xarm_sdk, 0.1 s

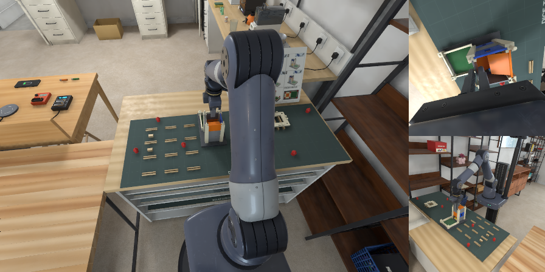R 567 -35 149, 0 0 -100, -99 12 0, 11. Base. Camera 13 136 747, 58 -14 -80, -23 -97 0
arm.set_servo_cartesian([567.3, -35.1, 149.0, -179.8, 0.0, -96.8])
arm.set_gripper_position(82)
base.move(0.0, 0.0, 0.0)

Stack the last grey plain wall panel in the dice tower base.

arm.set_servo_cartesian([567.2, -35.4, 148.3, -179.9, 0.1, -96.8])
arm.set_gripper_position(138)
base.move(0.0, 0.2, 0.0)
